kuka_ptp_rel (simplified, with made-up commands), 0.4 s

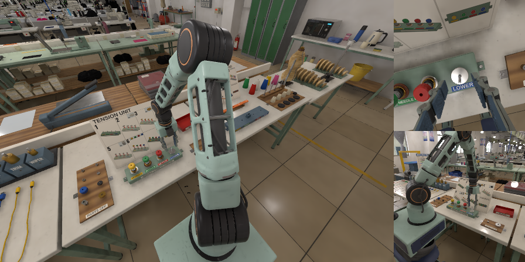R joints 29 36 26 112 -25 37 13, 484 -66 100, 1 -1 -100, -1 -100 1, 51. Torso joints 387. Base. Camera -13 89 725, 58 -39 -71, -56 -83 0

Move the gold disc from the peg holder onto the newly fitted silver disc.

PTP_REL {A1 -6.01, A2 -5.63, A3 2.68, A4 0.90, A5 3.86, A6 4.43, A7 5.54}
